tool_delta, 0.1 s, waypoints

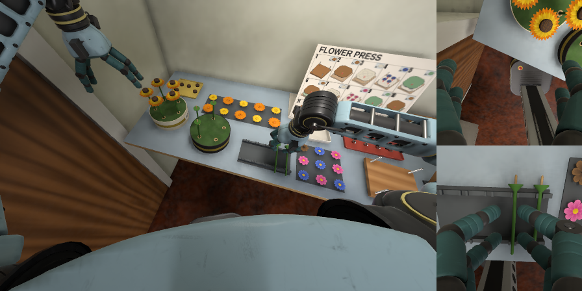R 231 461 273, 3 98 18, 97 1 -24, 18, tips 19 -17 131, 19 17 131, -19 17 131, -19 -17 131. L -299 269 371, 0 100 0, 99 0 14, 112, tips 19 66 131, 19 -66 131, -19 -66 131, -19 66 131. Base. Camera 549, 0 86 51, 100 0 0

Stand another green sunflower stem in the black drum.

R495508500497496506500t500500500i500500500m500501500r500499500 L500499501500500500500 B500500500
